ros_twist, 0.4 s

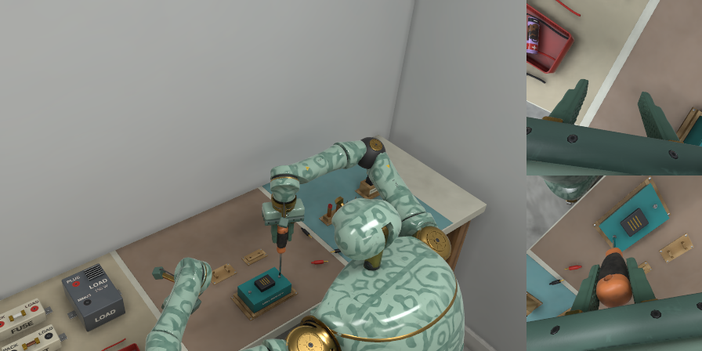R 441 -40 220, -1 0 -100, 54 84 0, 33. L 490 306 131, 34 5 -94, 16 -99 1, 66. Base. Camera -365 853 1373, 56 -56 -61, -70 -72 2

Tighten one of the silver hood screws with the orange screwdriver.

right_twist: {linear: {x: 0.000, y: 0.000, z: 0.000}, angular: {x: 0.01, y: 0.01, z: 2.16}}
right_gripper: {position: 0.000}
left_twist: {linear: {x: 0.000, y: 0.000, z: 0.000}, angular: {x: 0.00, y: 0.00, z: 0.00}}
left_gripper: {position: 0.066}
cmd_vel: {linear: {x: 0.000, y: 0.000}, angular: {z: 0.000}}
